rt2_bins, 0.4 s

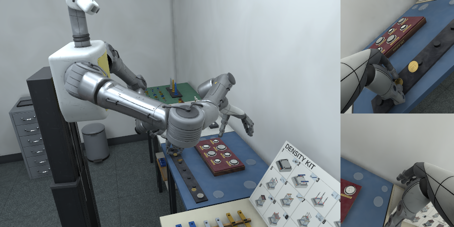R 647 -115 273, 0 0 -100, 100 0 0, 104, tips 9 -10 133, 25 112 135, 7 113 135, -11 113 131. L 403 163 20, 3 -4 -100, -100 6 -3, 6, tips 17 -35 123, 18 -67 124, 7 -47 70, -11 -45 62. Base. Camera 335 -1167 851, 4 91 -40, 100 -7 -6

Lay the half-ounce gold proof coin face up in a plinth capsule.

0 128 128 128 128 128 128 0 128 128 128 128 128 128 128 128 128 128 128 128 128 128 135 128 128 128 255 128 128 127 128 128 128 128 128 127 128 127 127 128 128 128
